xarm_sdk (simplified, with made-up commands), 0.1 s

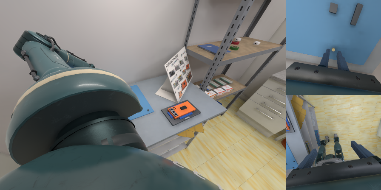R 328 -130 370, 0 0 -100, 0 -100 0, 110. L 91 724 47, 0 0 -100, -99 13 0, 24. Base. Head 58 43. Camera 73 70 564, 39 62 -68, 85 -53 0
right.set_servo_cartesian([327.9, -130.1, 369.7, -179.9, 0.0, 0.0])
right.set_gripper_position(850)
left.set_servo_cartesian([91.2, 723.5, 47.2, 179.9, -0.2, -97.7])
left.set_gripper_position(183)
base.move(0.0, 0.0, 0.0)
head.move(58.2, 42.9)

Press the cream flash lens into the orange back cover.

right.set_servo_cartesian([327.9, -130.0, 369.6, -180.0, 0.0, 0.0])
left.set_servo_cartesian([90.9, 724.0, 45.8, 179.8, -0.1, -97.7])
base.move(-0.1, 0.0, 0.0)
